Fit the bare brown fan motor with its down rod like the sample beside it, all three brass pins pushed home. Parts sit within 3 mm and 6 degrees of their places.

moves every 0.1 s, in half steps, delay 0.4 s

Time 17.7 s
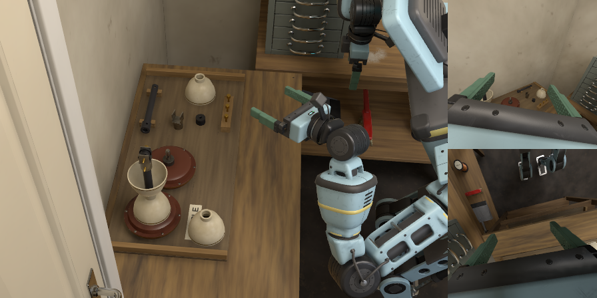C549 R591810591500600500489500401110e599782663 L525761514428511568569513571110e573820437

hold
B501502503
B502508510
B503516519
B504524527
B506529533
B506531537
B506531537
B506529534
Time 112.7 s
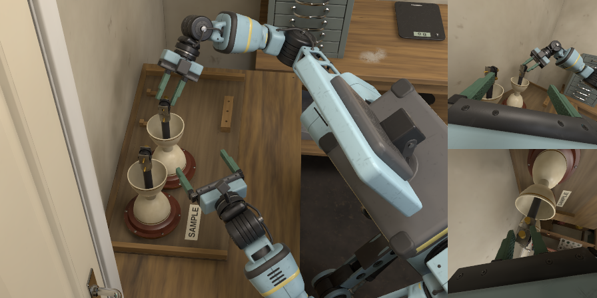C549 R459809562459562433586550494031e552803611 L484800501452497588588500548110e560840407

R523466577
R522468579
R521468576
R520472562
R515480543
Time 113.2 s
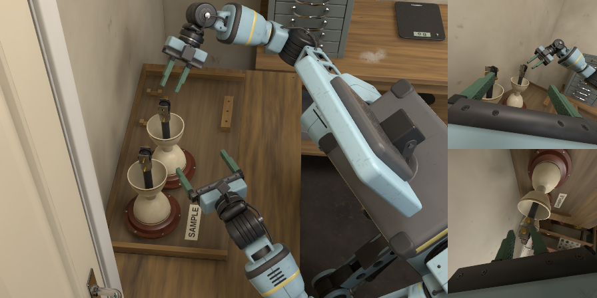C549 R463804573459562433586550494032e555803612 L484800501452497588588500548110e560840407

R505490524
R501496510
hold
hold
hold
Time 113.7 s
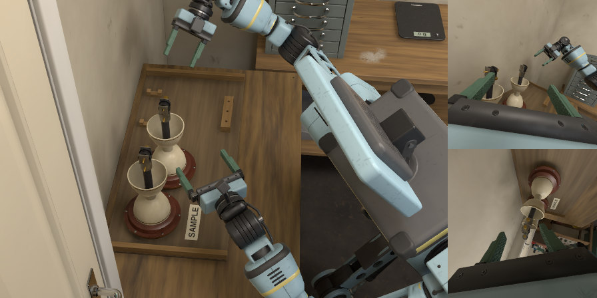C549 R469796591459562433586550494069e555803612 L485799501452497588588500548110e560840407

hold
R494508490500500500460
R490516476500500500460
R482528458500502500460
R476538441500502500460
R472544431497502501467
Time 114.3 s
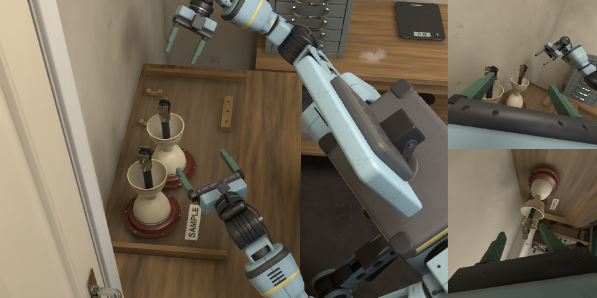C549 R469796592459562433586550494068e554803612 L484800501452497588588500548110e560840407

R473540434
R481530452
R489518471
R493508487
R498502496
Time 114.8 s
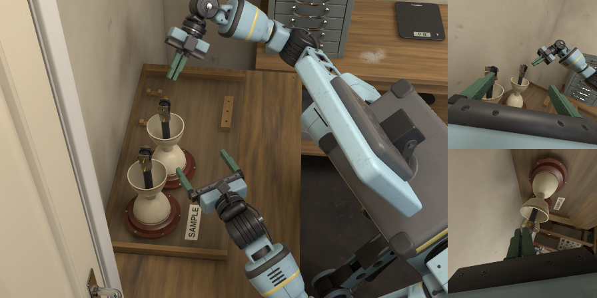C549 R463805577458562433586551493000e555804612 L484800501452497588588500548110e560840407

hold
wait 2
R501500494500502500500
R501500487
R499500481
R499500477
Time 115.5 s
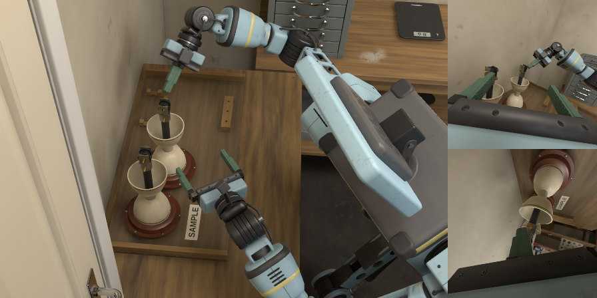C549 R460808572458561433586551493000e555804612 L484799501452497588588500548110e560840407

R500500479
R499500486
R498500487
R498500487
R500500491
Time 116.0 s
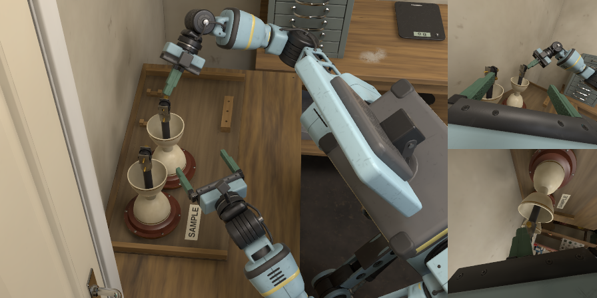C549 R460808568457561434586551492000e555804612 L484800501452497588588500548110e560840407

R500500496
R499500502
R499500506
R501500510
R501500510
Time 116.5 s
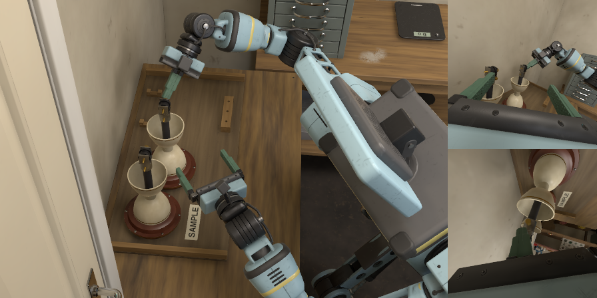C549 R460808565457562434586551492000e554804612 L484800501452497588588500548110e560840407

R501500507
hold
hold
hold
R504496509
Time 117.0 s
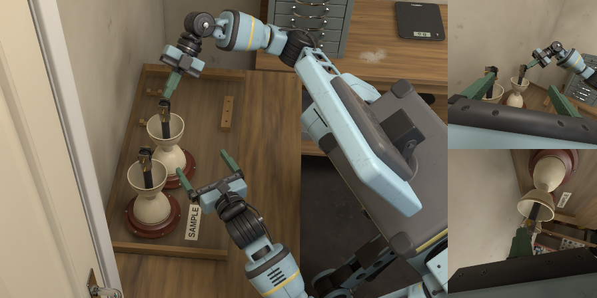C549 R460808566457561434586551492000e554804612 L484800501452497588588500548110e560840407

R510488524
R515478543
R521470556501500498540
R525464565501500498540
R527462570500500500540
